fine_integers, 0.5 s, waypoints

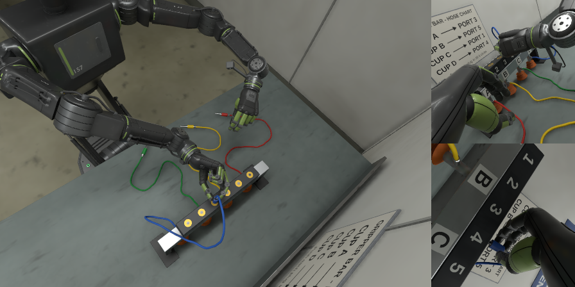R 712 -53 194, 72 -69 2, 69 72 4, 6, tips 11 37 123, 23 60 126, 3 57 125, -10 43 56, -22 42 51. L 586 206 163, 3 -50 -86, -55 71 -44, 25, tips 15 -27 125, 23 -67 125, 6 -67 125, -10 -41 66, -22 -39 60. Base. Camera 782 -275 919, -22 44 -87, 76 64 12
71236,-5301,19356,6186,14477,-5714,648,1070,3690,12347,2284,5973,12567,311,5704,12486,-1037,4317,5590,-2223,4192,5107,58603,20578,16265,8545,-27919,7713,2450,1462,-2715,12463,2329,-6670,12547,586,-6662,12493,-962,-4057,6559,-2158,-3940,5955,0,0,0

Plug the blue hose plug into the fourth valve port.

71015,-5304,16645,6243,14755,-5648,0,1868,6826,10885,2081,4295,11882,466,4094,11687,-1067,4257,5629,-2161,4149,5120,58730,20565,16173,8546,-27913,7680,2493,1466,-2683,12469,2328,-6690,12552,584,-6681,12501,-963,-4057,6564,-2102,-3875,5949,44,-96,6
